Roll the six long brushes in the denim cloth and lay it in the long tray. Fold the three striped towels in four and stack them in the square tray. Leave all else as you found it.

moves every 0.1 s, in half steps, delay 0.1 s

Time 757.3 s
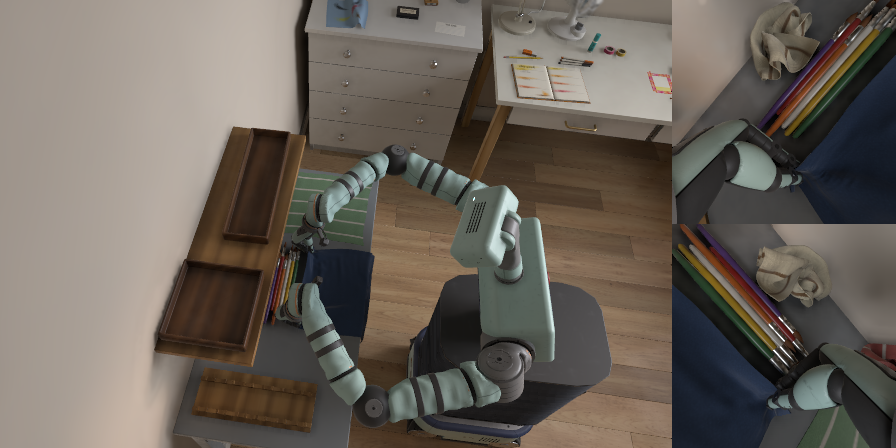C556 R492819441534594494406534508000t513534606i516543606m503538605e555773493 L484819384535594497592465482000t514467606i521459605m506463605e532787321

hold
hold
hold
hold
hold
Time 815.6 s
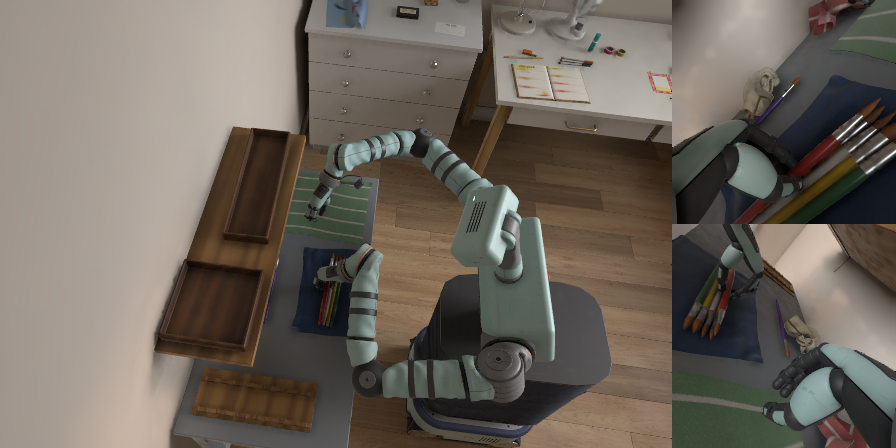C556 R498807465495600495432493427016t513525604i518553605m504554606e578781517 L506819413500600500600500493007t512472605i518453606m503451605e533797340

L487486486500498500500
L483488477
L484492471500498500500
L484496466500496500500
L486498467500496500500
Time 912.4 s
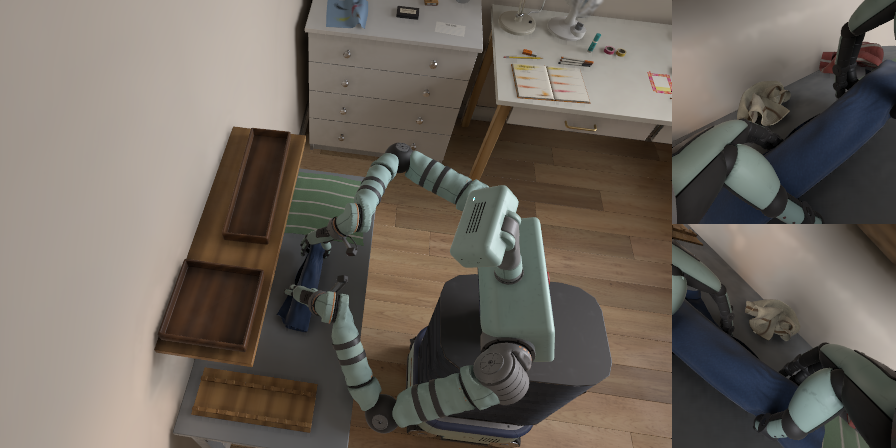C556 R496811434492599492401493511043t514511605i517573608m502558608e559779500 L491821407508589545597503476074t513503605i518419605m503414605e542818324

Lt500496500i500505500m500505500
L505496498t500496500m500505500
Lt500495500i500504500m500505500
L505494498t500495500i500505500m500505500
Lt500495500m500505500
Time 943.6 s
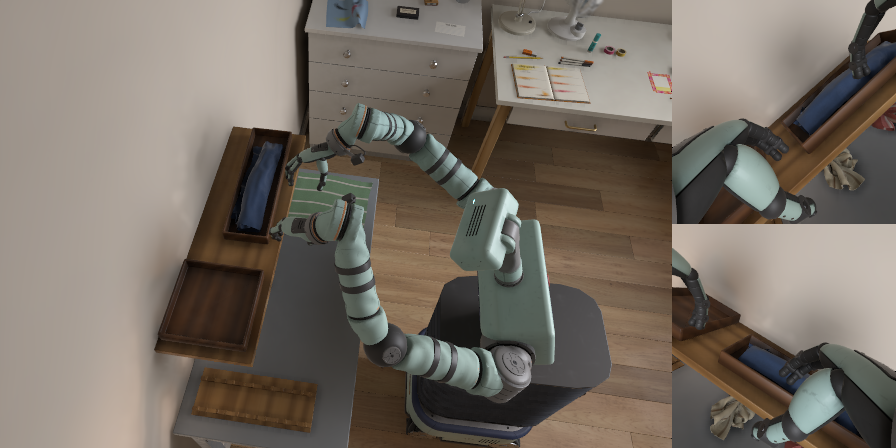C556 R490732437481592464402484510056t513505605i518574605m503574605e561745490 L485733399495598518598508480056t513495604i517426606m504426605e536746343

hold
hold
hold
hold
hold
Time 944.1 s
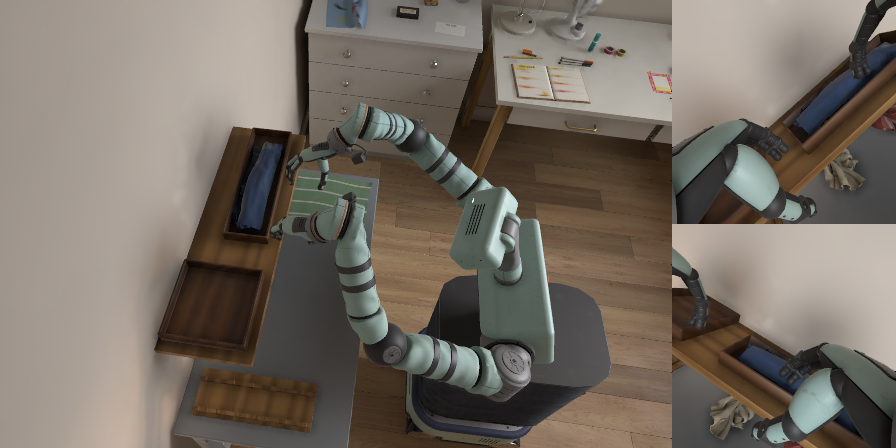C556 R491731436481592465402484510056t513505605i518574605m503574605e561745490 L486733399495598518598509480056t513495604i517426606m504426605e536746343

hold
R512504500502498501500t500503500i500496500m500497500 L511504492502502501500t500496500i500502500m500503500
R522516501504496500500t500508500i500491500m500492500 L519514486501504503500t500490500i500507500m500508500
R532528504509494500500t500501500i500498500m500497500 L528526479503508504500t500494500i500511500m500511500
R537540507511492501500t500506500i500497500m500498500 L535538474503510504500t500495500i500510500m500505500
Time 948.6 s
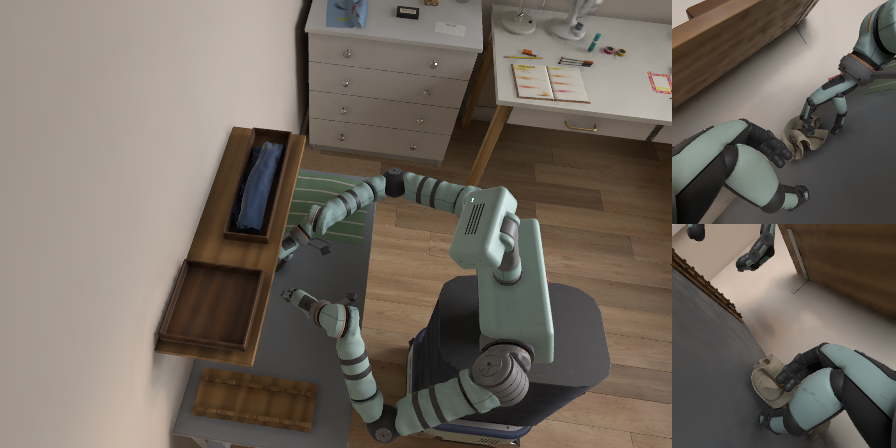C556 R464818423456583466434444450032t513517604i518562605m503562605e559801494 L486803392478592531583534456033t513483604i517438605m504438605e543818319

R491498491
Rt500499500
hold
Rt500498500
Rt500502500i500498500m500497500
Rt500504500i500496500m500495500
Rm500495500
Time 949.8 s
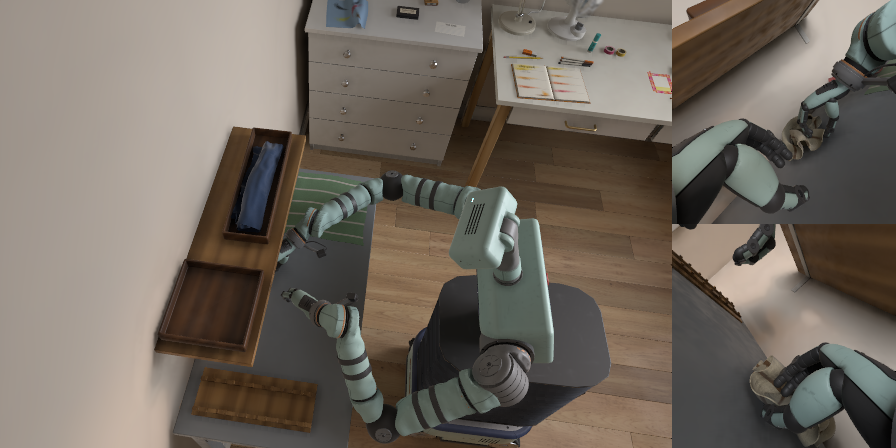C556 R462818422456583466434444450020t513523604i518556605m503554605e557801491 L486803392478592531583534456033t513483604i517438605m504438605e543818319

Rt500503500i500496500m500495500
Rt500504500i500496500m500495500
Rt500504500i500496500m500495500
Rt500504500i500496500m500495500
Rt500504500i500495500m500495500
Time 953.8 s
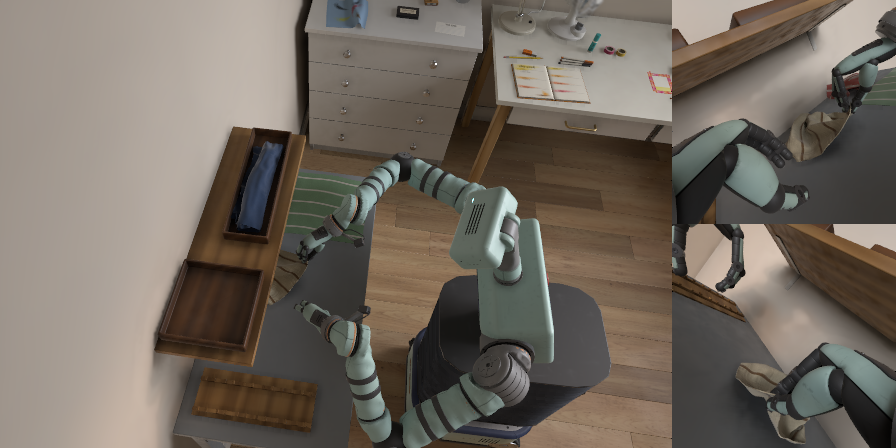C556 R491803425469592476415462463000t512532605i514542605m503539606e564792504 L497798382492590543588526460033t513483604i517438605m504438605e546816308

R544438499500512484500 L527486488509500491500e509506491
R544438499500512484500 L527486488512500491500e509508491
R544436499500512484500 L528486490512500491500
R541436500500512484500 L525486491509502491500
R536434502500512484500 L524484493509502491500
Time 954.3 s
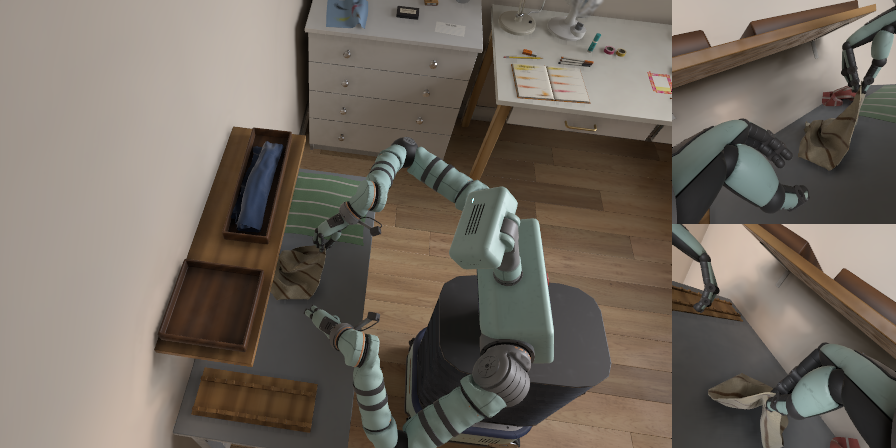C556 R503787425480596479407475474000t512532605i514542605m503538606e563776505 L504795379499585552590523463033t513483604i517438605m504438605e548817303

R530432500499512486500t502521492 L524484493511500492500
R523428499497510489500 L522486494511500492500
R517426498496508491500 L520486497513500493500
R514426499498508492500 L519486499512498495500
R513426498498510492500 L519488499510500494500
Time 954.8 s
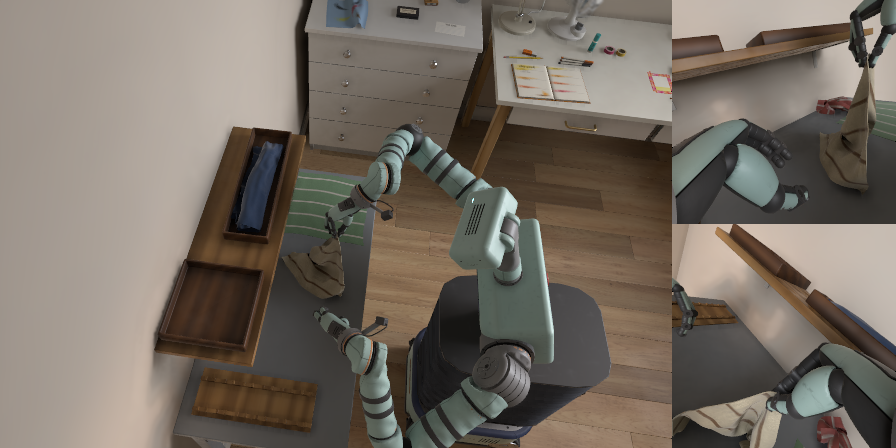C556 R510769425490597478402486484000t512532605i514542605m503539606e564760502 L510791378505579561591520465033t513483604i517438605m504438605e551817299

R510424499498510492500 L519486499510500494500e505512503
R510424499498508492500 L518486501512500495500
R512426500498508492500 L518486501512500495500
R512426500497510494500 L518486501510500494500
R512428500497510494500 L516488500510498494500
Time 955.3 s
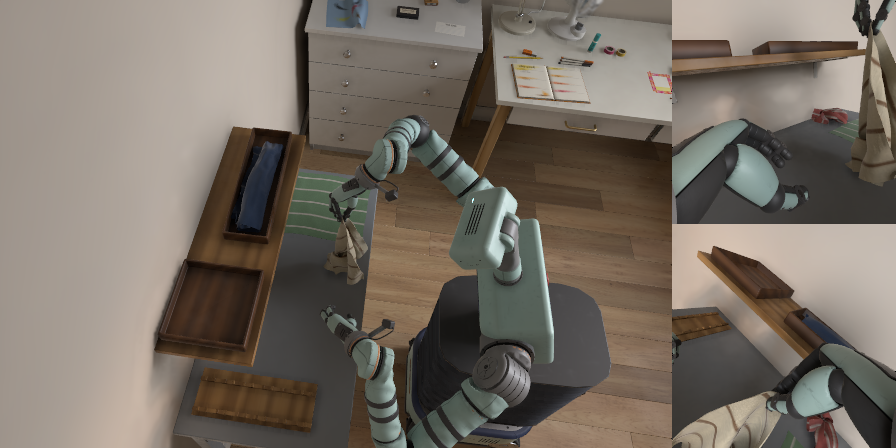C556 R513749425496597477400494492000t512532605i514542605m503539606e565746496 L514788378509572569593519468033t513483604i517438605m504438605e553819299

R510432499497508494500 L516488500510498494500
R507446499498506495500 L513490501509500496500
R507462499497504496500 L511492501
R504480500 L506494501503500499500
R503492502500502500500
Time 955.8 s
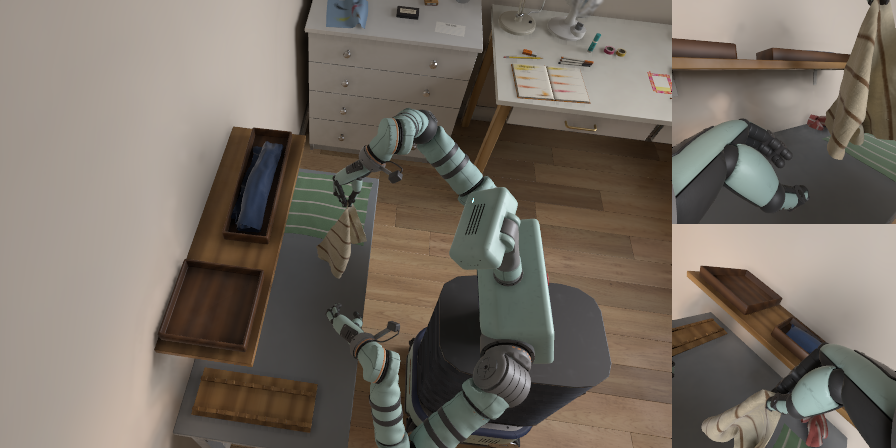C556 R515734424500597474400500499000t513532605i514543605m503539606e567735490 L518786378511566574594518470033t513483604i517438605m504438605e554820298

hold
hold
hold
hold
hold
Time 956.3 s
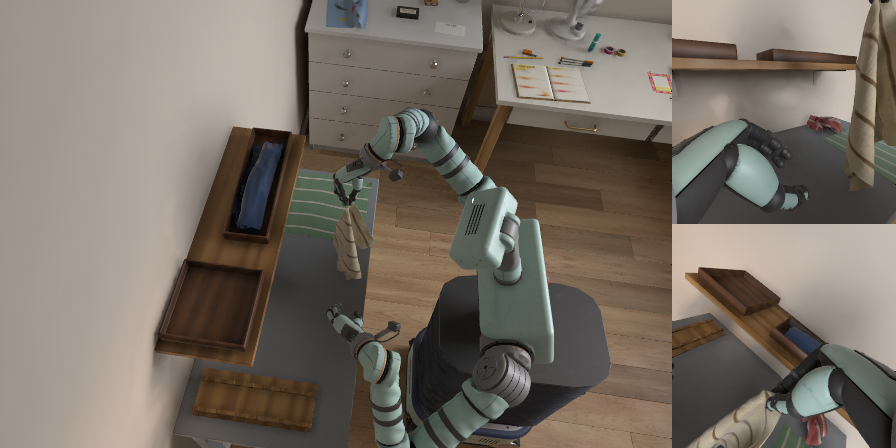C556 R515733425500597474400500500000t513532605i514543605m503539606e567735489 L518785378511566575594518470033t513483604i517438605m504438605e554820298

hold
hold
hold
hold
hold
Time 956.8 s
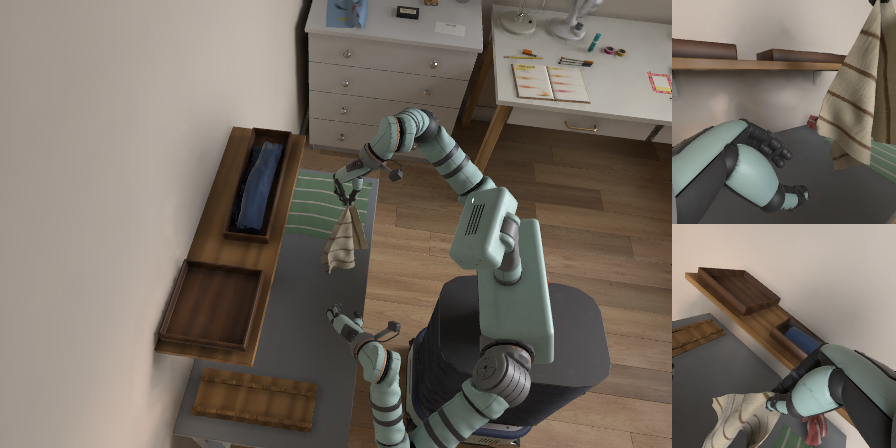C556 R515733425500597474400500500000t513532605i514543605m503539606e567735489 L518785378511566575594518470033t513483604i517438605m504438605e554820298

hold
hold
hold
hold
hold
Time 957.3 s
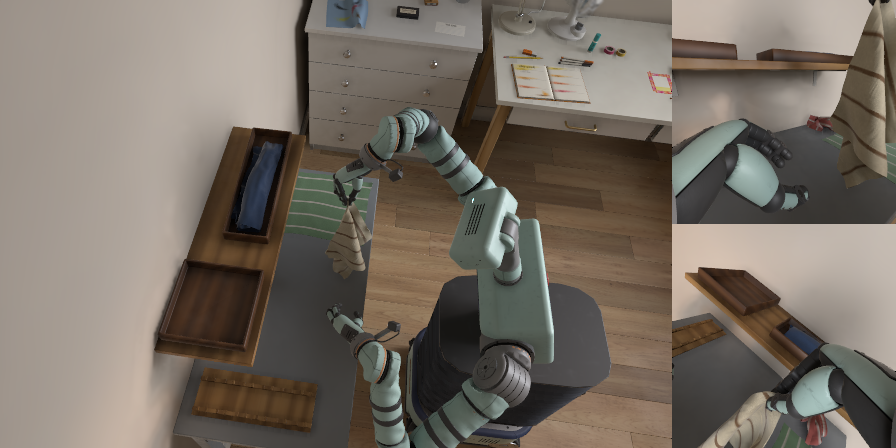C556 R515733425500597474400500500000t513532605i514543605m503539606e567735489 L518785378511566575594518470033t513483604i517438605m504438605e554820298

hold
hold
hold
hold
hold
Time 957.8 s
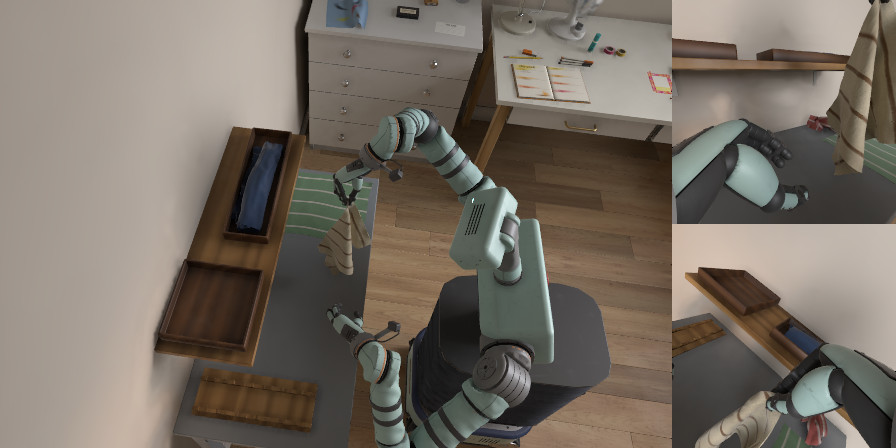C556 R515733425500597474400500500000t513532605i514543605m503539606e567735489 L518785378511566575594518470033t513483604i517438605m504438605e554820298

hold
hold
hold
hold
hold
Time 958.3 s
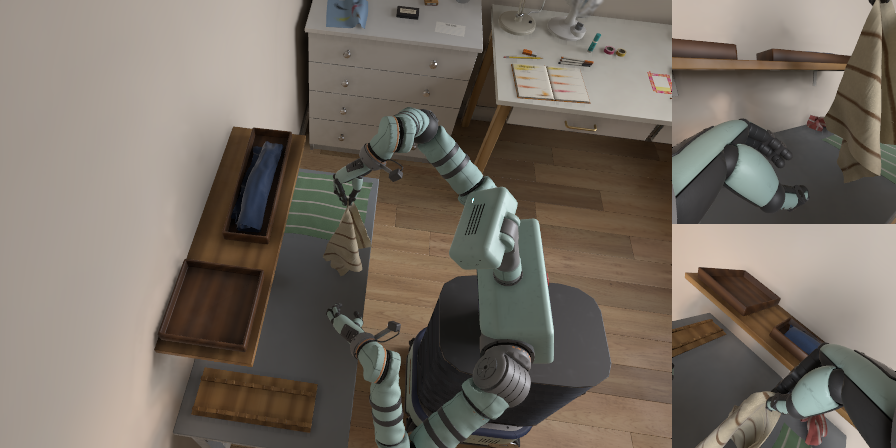C556 R515733425500597474400500500000t513532605i514543605m503539606e567735489 L518786378511566575594518470033t513483604i517438605m504438605e554820298

hold
hold
hold
hold
hold
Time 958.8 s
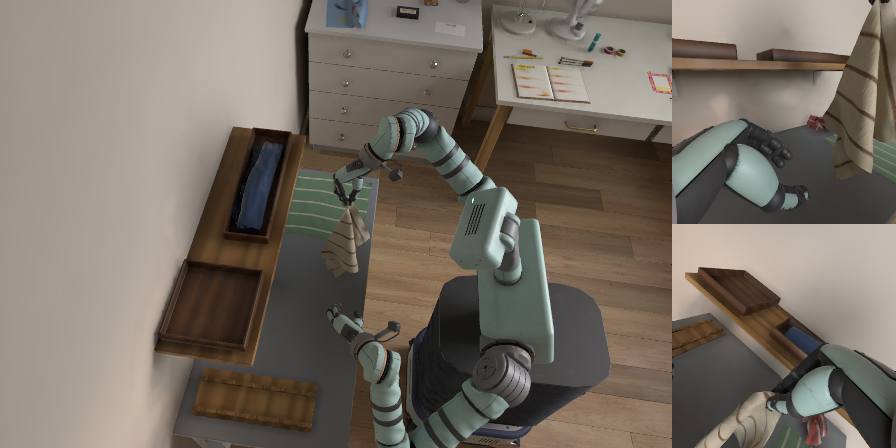C556 R515733425500597474400500500000t513532605i514543605m503539606e567735489 L518785378511566575594518470033t513483604i517438605m504438605e554820298

hold
hold
hold
hold
hold
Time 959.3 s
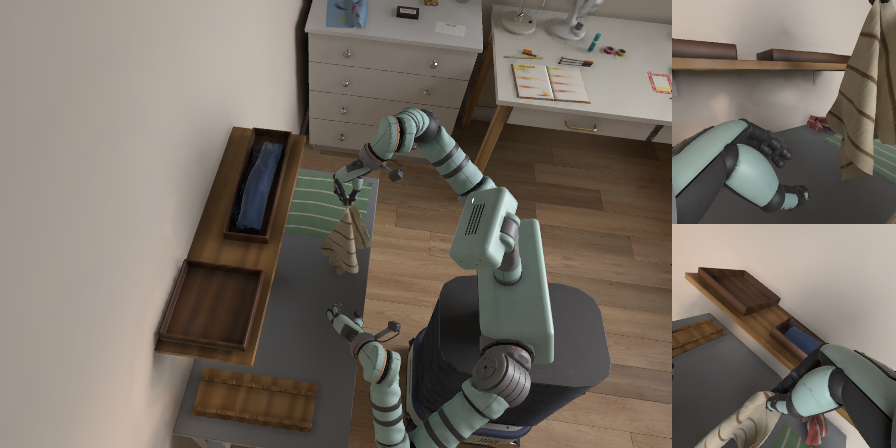C556 R515733425500597474400500500000t513532605i514543605m503539606e567735489 L518786378511566575594518470033t513483604i517438605m504438605e554820298

hold
hold
hold
hold
hold
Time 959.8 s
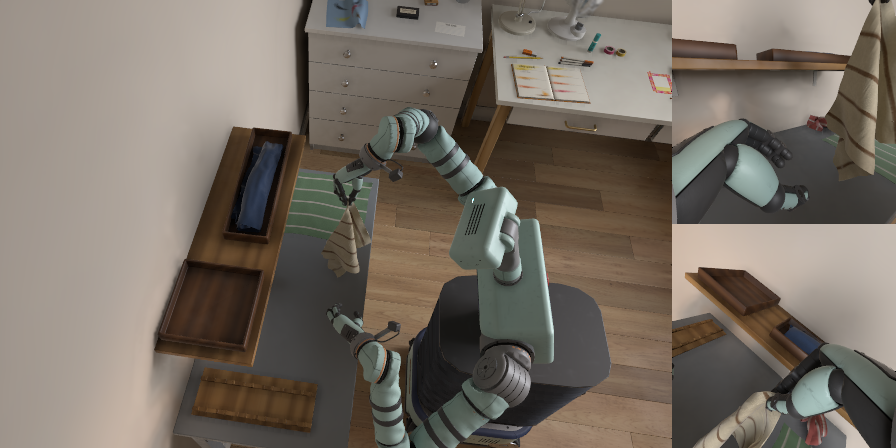C556 R515733425500597474400500500000t513532605i514543605m503539606e567735489 L518786378511566575594518470033t513483604i517438605m504438605e554820298

hold
hold
hold
hold
hold
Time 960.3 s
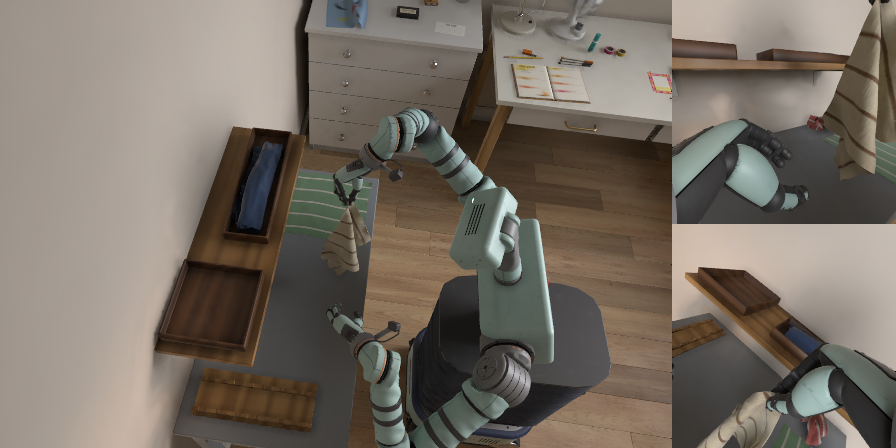C556 R515733425500597474400500500000t513532605i514543605m503539606e567735489 L518786378511566575594518470033t513483604i517438605m504438605e554820298

hold
hold
hold
hold
hold
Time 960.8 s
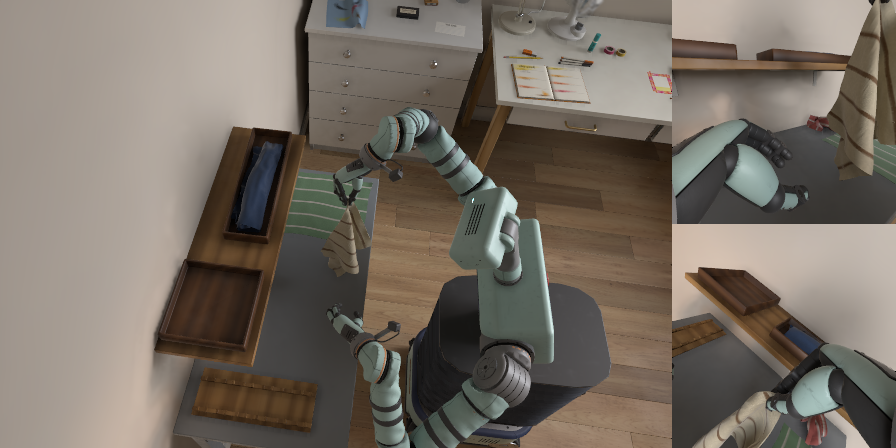C556 R515733425500597474400500500000t513532605i514543605m503539606e567735489 L518786378511566575594518470033t513483604i517438605m504438605e554820298

hold
hold
hold
hold
hold
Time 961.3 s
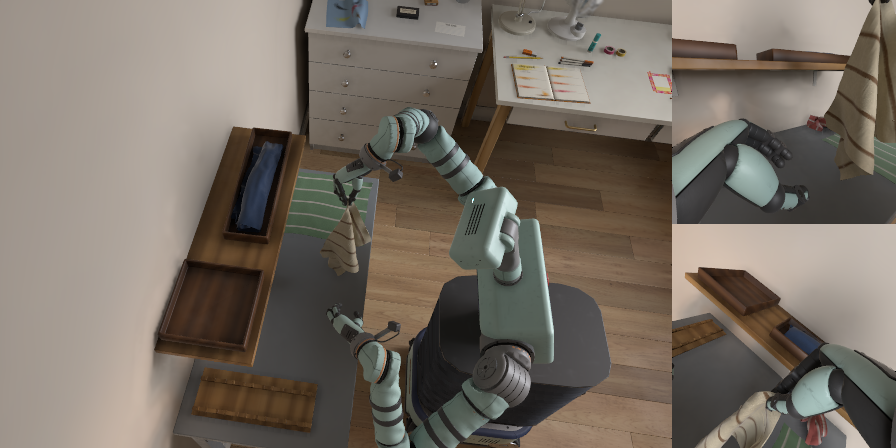C556 R515733425500597474400500500000t513532605i514543605m503539606e567735489 L518786378511566575594518470033t513483604i517438605m504438605e554820298

hold
hold
hold
hold
hold
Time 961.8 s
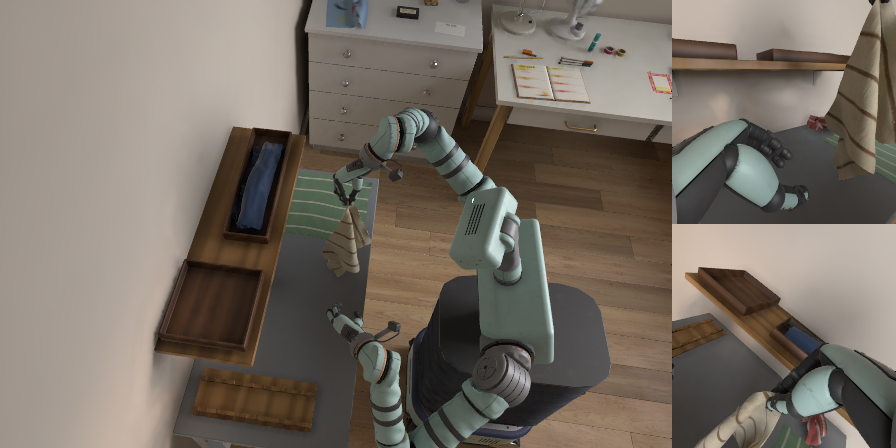C556 R515733425500597474400500500000t513532605i514543605m503539606e567735489 L518786378511566575594518470033t513483604i517438605m504438605e554820298

hold
hold
hold
hold
hold
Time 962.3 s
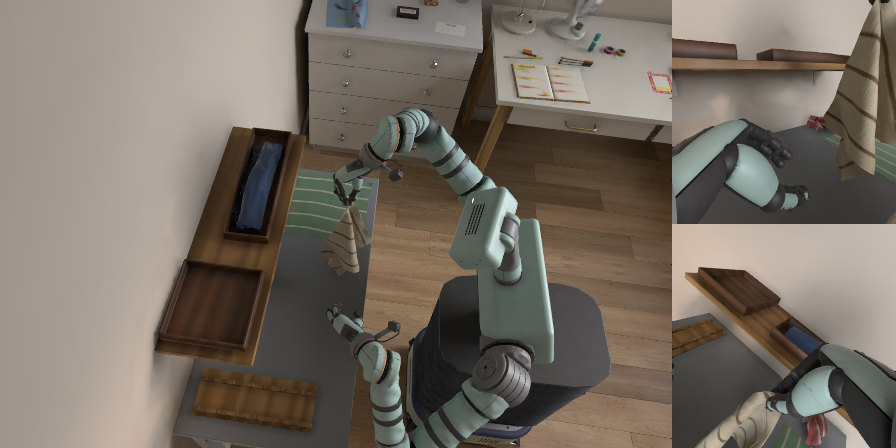C556 R515733425500597474400500500000t513532605i514543605m503539606e567735489 L518786378511566575594518470033t513483604i517438605m504438605e554820298

hold
hold
hold
hold
hold
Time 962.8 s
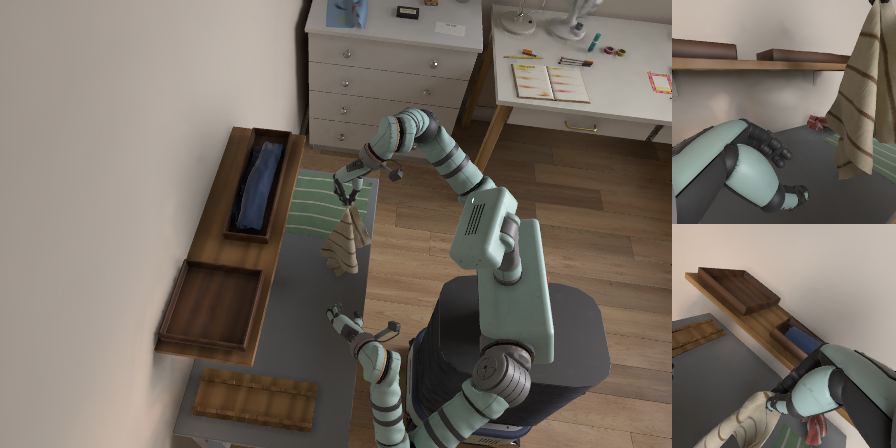C556 R515733425500597474400500500000t513532605i514543605m503539606e567735489 L518786378511566575594518470033t513483604i517438605m504438605e554820298

hold
hold
hold
hold
hold
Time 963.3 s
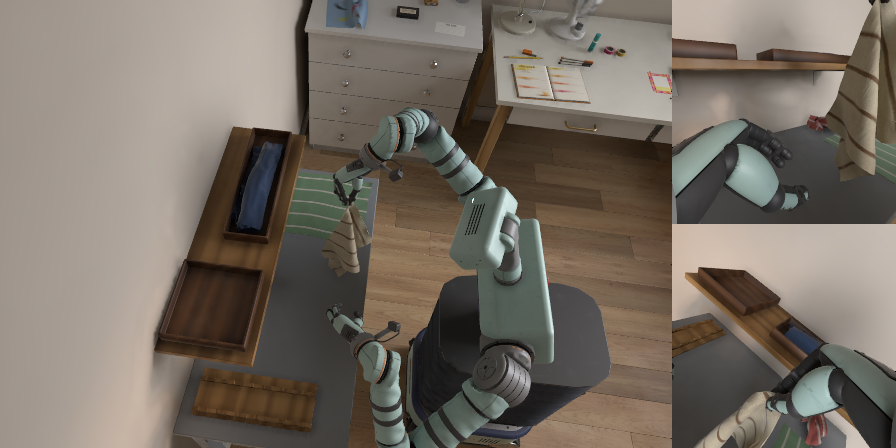C556 R515733425500597474400500500000t513532605i514543605m503539606e567735489 L518786378511566575594518470033t513483604i517438605m504438605e554820298

hold
hold
hold
R503496502499494502500 L497496505501502498500
R503496502501488503500 L494496510505504496500
R502498501501482503500 L492496514507504495500
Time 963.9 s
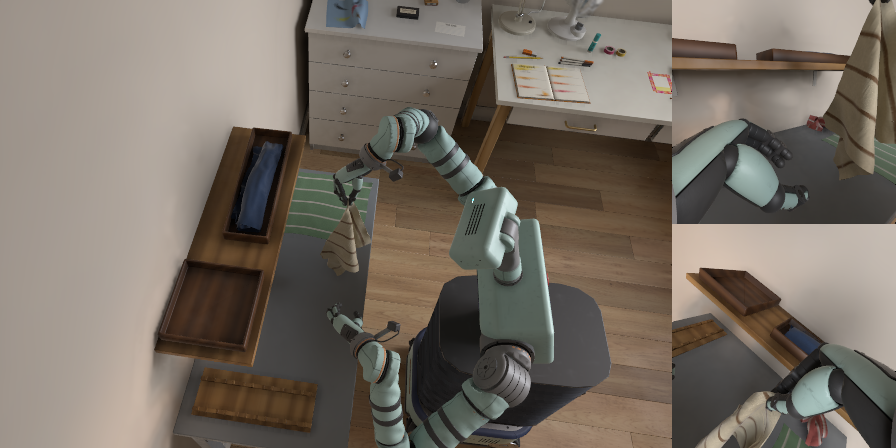C556 R515733425500597474400499498000t513532605i514543605m503539606e567735490 L517785379512565575594517470033t513483604i517438605m504438605e554820298

R502498501500480504500 L491494516507504495500
R502498501500478504500 L490494515507504495500
R502496501500478504500 L490494515508506493500
R503496499500478504500 L489494517508506493500e493512528
R503496499498480503500e484526500 L489496517507504495500
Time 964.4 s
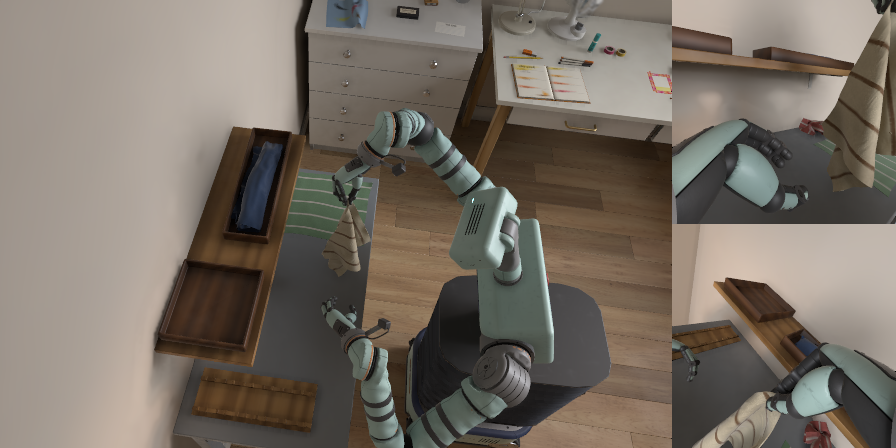C556 R515733425501597475402496479000t512532605i514542605m503539606e565739491 L514785383519559578593514466033t513483604i517438605m504438605e552822303

R503498502498480503500 L490496515507504495500
R502498501500478504500 L490494515508504493500
R503498499500478504500 L490494515508504493500
R503496499500478504500 L490494515507506495500
R503498499501478503500 L489494517507506495500
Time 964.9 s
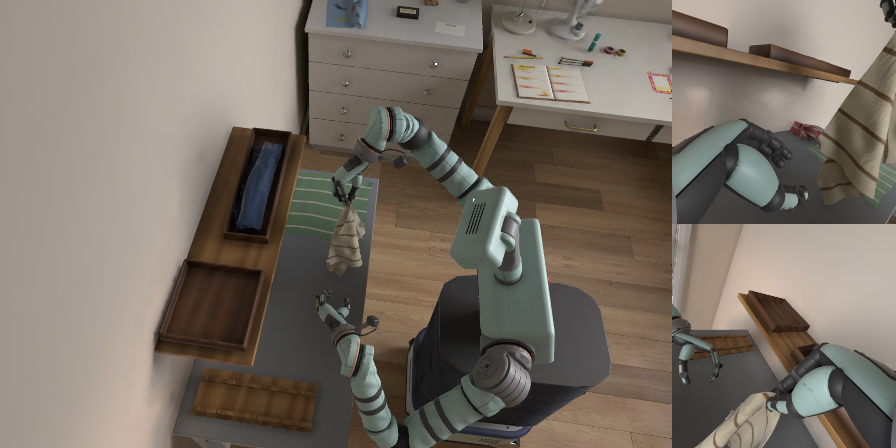C556 R515733425502597474409492460000t512532605i514542605m503539606e562744491 L511784387526552581592511463033t513483604i517438605m504438605e550823309

R503496499501478503500 L490496517508504493500
R503498499500480504500 L491496516508504493500
R503498499500480504500 L490494515507504495500
R503496499500478504500 L490494515507504495500
R502496501500478504500 L490494515508504493500
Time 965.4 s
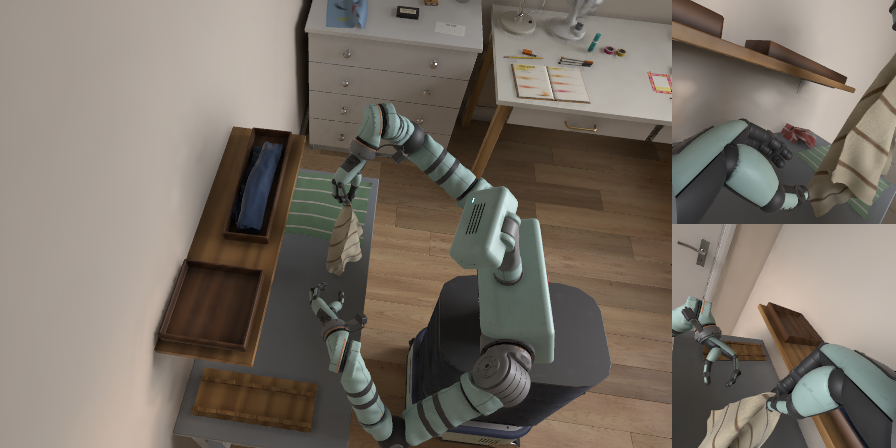C556 R515733425504597475420488441000t512532605i514542605m503539606e559748490 L507783392534543584591508459033t513483604i517438605m504438605e548824315

R502498501500482504500 L490496513507504495500
R503498499501486503500 L494496510506504497500
L499494506
R504496500500498500500
hold
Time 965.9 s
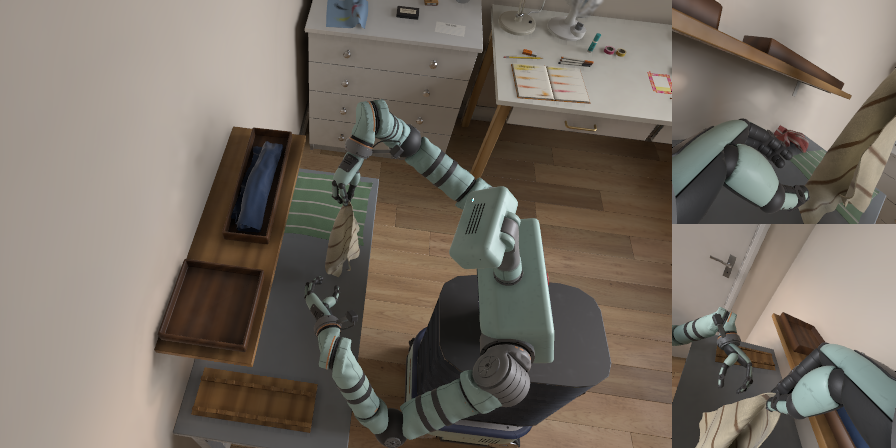C556 R515733425505597476429487431000t512532605i514542605m503539606e558749489 L505782395538537584590507456033t513483604i517438605m504438605e548824317

L503498499
hold
hold
hold
R503496499
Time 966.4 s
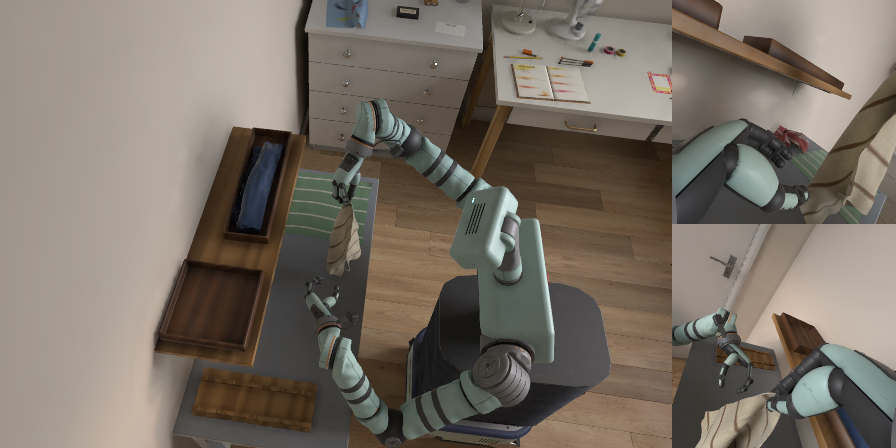C556 R515733425505597476429487431000t512532605i514542605m503539606e558749490 L505782395538537585590507456033t513483604i517438605m504438605e548824317

hold
hold
hold
hold
hold
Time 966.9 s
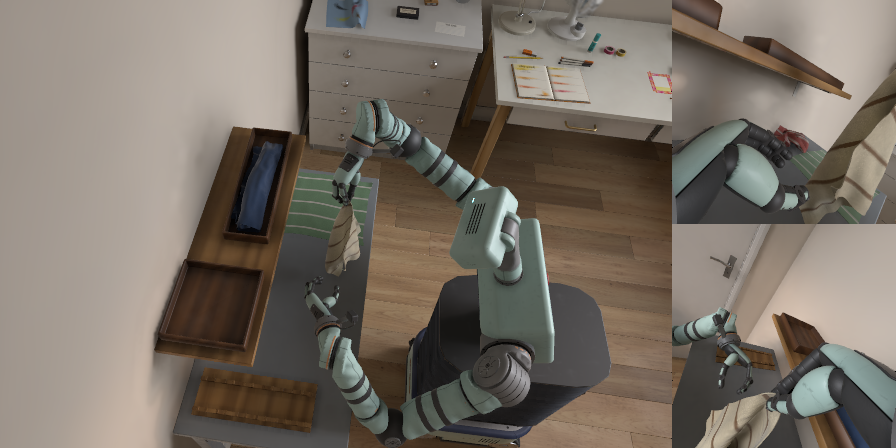C556 R515733425505597476429487431000t512532605i514542605m503539606e558749490 L505782395538537585590507456033t513483604i517438605m504438605e548824317

hold
hold
hold
hold
hold
hold
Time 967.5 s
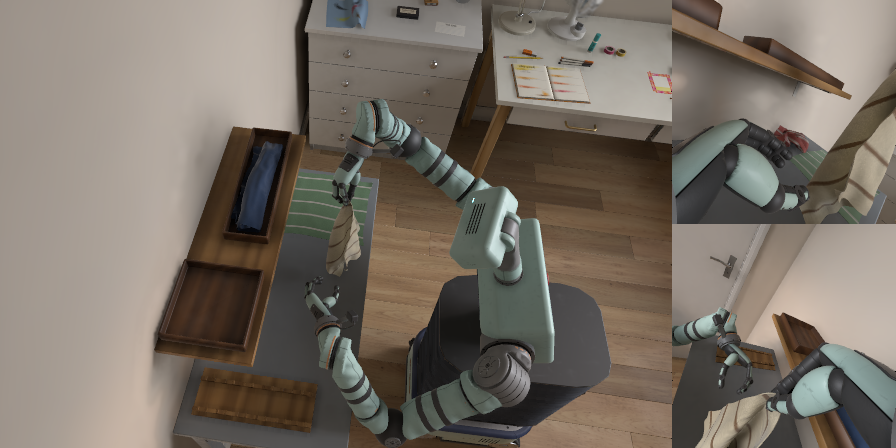C556 R515733425505597476429487431000t512532605i514542605m503539606e558749490 L505782395538537585590507456033t513483604i517438605m504438605e548824317

hold
hold
hold
hold
hold
hold
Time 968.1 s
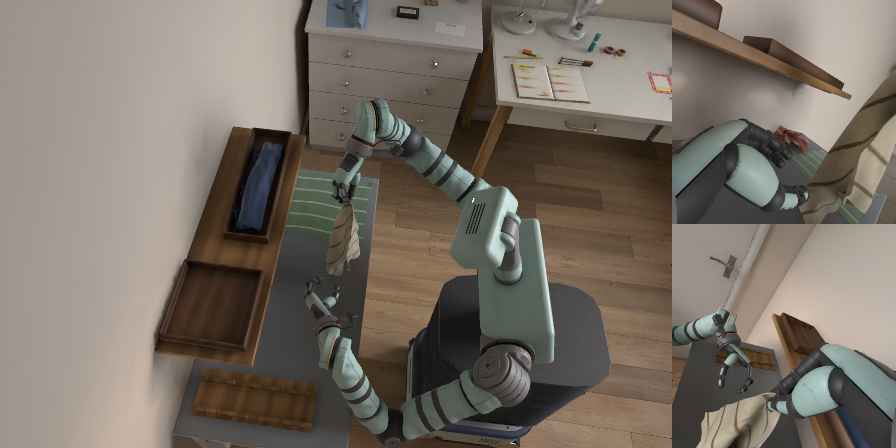C556 R515733425505597476429487431000t512532605i514542605m503539606e558749490 L505782395538537585590507456033t513483604i517438605m504438605e548824317

hold
hold
L510496503501492498500e502510505
L519496506499486497500e507514504
L527494508499480497500
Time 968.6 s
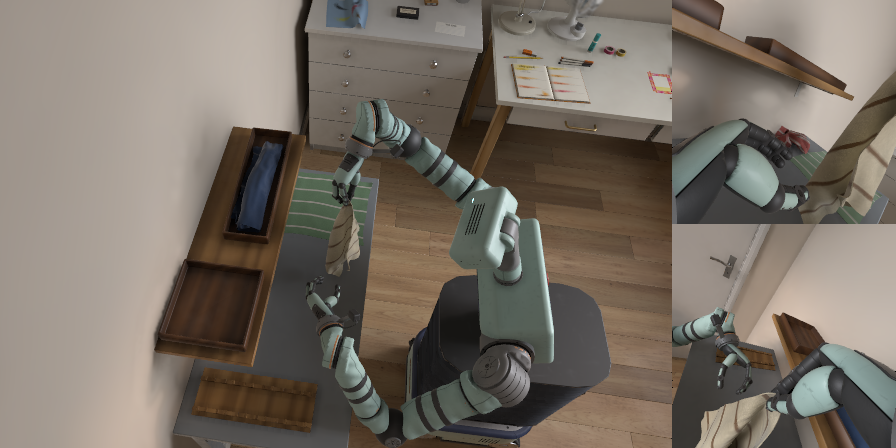C556 R515733425505597476429487431000t512532605i514542605m503539606e558749489 L506783395535537586591506460033t513483604i517438605m504438605e548825318

L533494511497478496500
L534494512498476495500
L533494511500476496500
L532496513500476496500
L530498516498478495500
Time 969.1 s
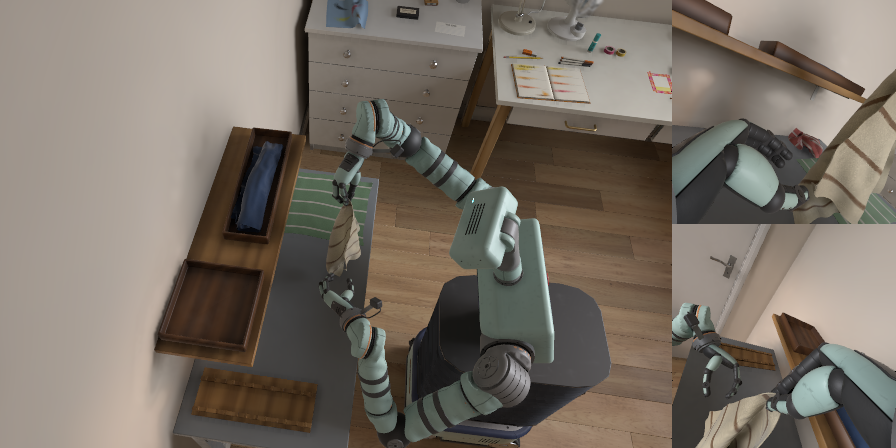C556 R515733425505597476429487431000t512532605i514542605m503539606e558749489 L514782398517537591598502481033t513483604i517438605m504438605e550827316

L525500521499484497500
L519502527500492500500
L513506530500496500500e500512532
L509510533
L508510532
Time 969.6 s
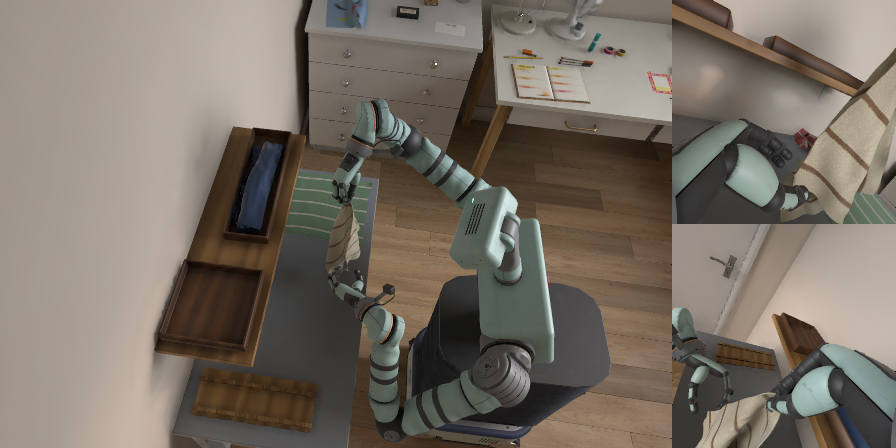C556 R515733425505597476429487431000t512532605i514542605m503539606e558749489 L518783405507537593600500492033t513483604i517438605m504438605e549828321

L505506523
L504502514
hold
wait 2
Lt500495500i500505500m500504500
hold
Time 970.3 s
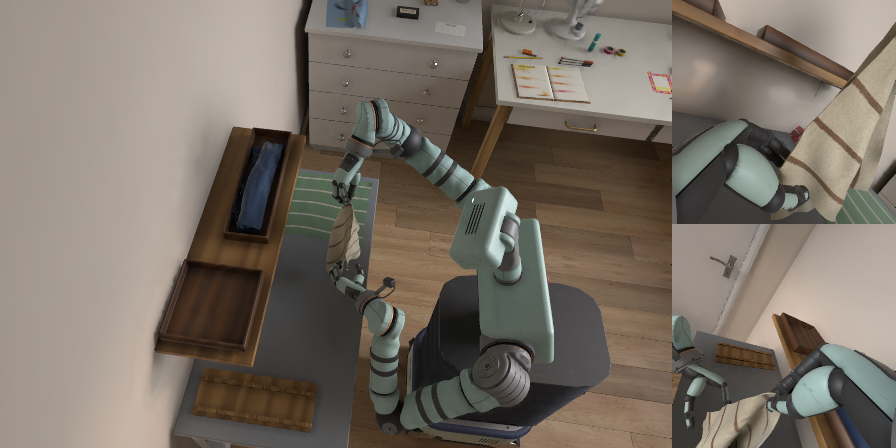C556 R515733425505597476429487431000t512532605i514542605m503539606e558749489 L519785410508537593600500492033t513483604i517438605m504438605e550830325

Li500506500m500504500
Lt500496500i500506500m500504500
Lt500497500i500506500m500504500
Lt500497500i500506500m500504500
Lt500497500i500506500m500504500
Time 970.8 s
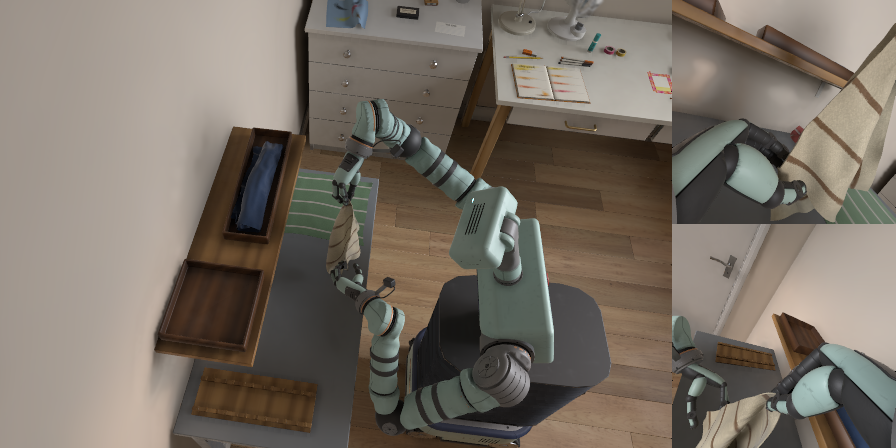C556 R515733425505597476429487431000t512532605i514542605m503539606e558749489 L519785410508537593600500492020t513477604i517446606m504444605e550830325

Lt500496500i500506500m500504500
Lt500496500i500506500m500504500
Lt500496500i500506500m500504500
Lt500496500i500506499m500505500
Lt500496500m500505500
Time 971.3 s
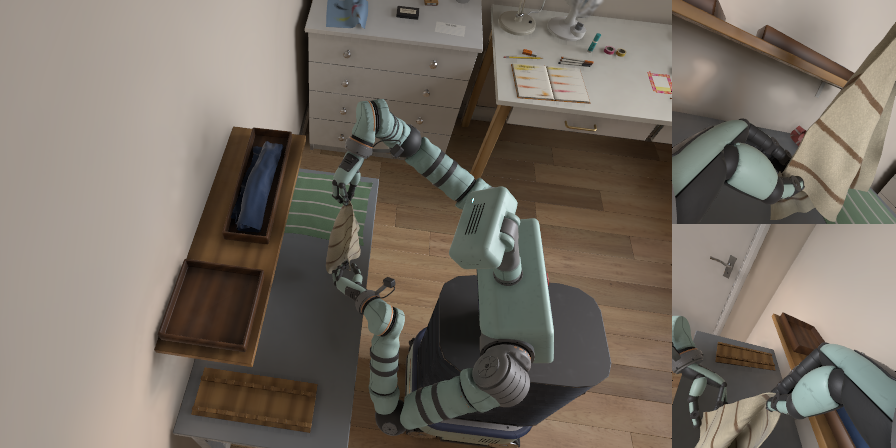C556 R515733425505597476429487431000t512532605i514542605m503539606e558749489 L519785410508537593600500492008t513472604i517454606m504450605e550830325

Lt500496500i500505498m500505500
Lt500495500i500504499m500505500
Lt500495500m500505500
Lt500494500i500504499m500505500
Lt500493500m500505500
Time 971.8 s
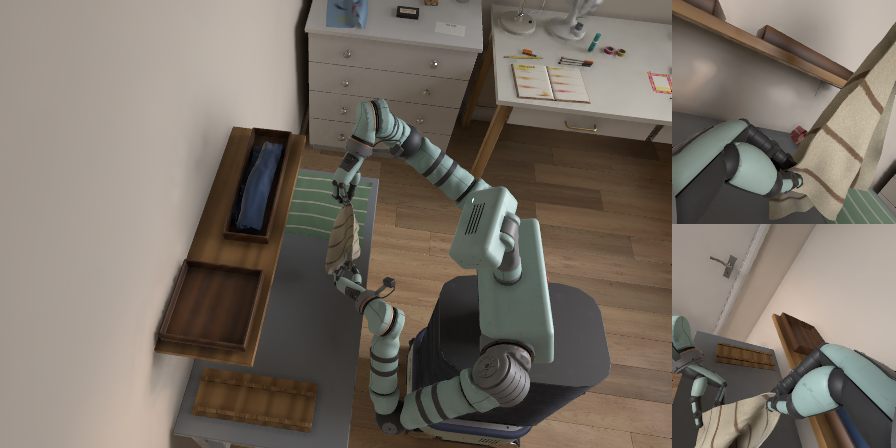C556 R515733425505597476429487431000t512532605i514542605m503539606e558749489 L519785410508537593600500492000t513469605i518458605m504457605e550830325

Lt500494499i500503499m500501500
Lt501488496i499508497m500504498
Lt501480493i498512495m500507497
Lt502476491i498514493m501509496
hold
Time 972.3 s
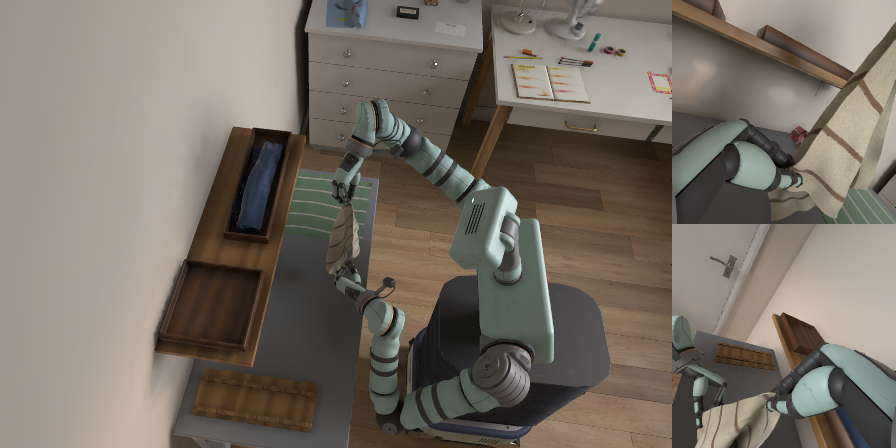C556 R515733425505597476429487431000t512532605i514542605m503539606e558749489 L519785410508537593600500492000t513468606i518459605m503460606e550830325

hold
hold
hold
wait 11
R508502502500504500500 L505494491494500499500
R515506506501512498500 L507490483488500500500
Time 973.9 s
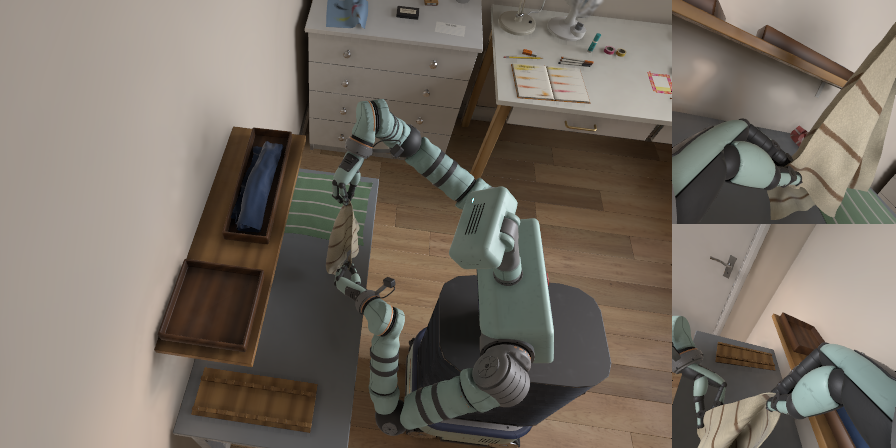C556 R515733425505597476428487432000t512532605i514542605m503539606e559749490 L519785410508538592600500492000t513466606i517458605m507459607e549829325

R521510512501518494500 L512484479482502499500
R525512516502522492500 L514480476478502499500
R527514517502526492500 L514480471476502498500
R527516517502526492500 L514480471476502498500
R528516516502526492500 L516480472476502498500
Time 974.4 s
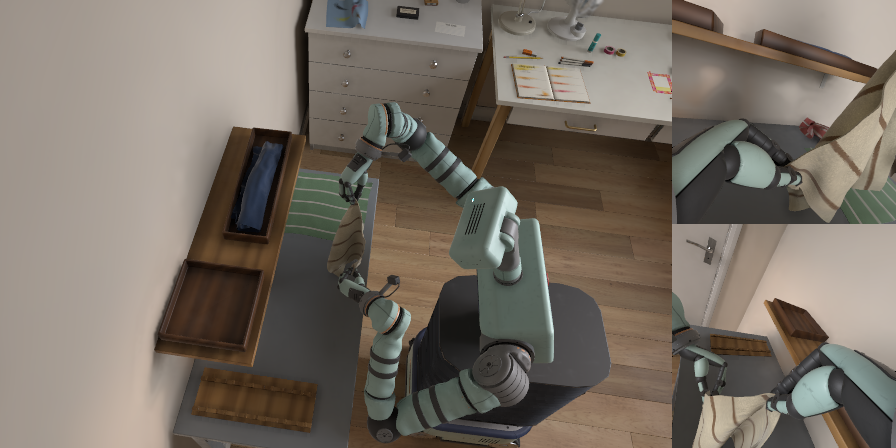C556 R521737429505597476415492447000t512532605i514542605m503539606e565748498 L522782403509554584600497491000t513467606i517459605m507460606e541813316

R528516516504526493500 L516480472473504499500
R528516516504526493500 L515478474473504499500i499514494e481430476
R526518515502526492500 L515476476476502498500e486430481
R526522515502524492500 L517474477474502497500e490426481
R527522513502522492500 L517472477473504499500
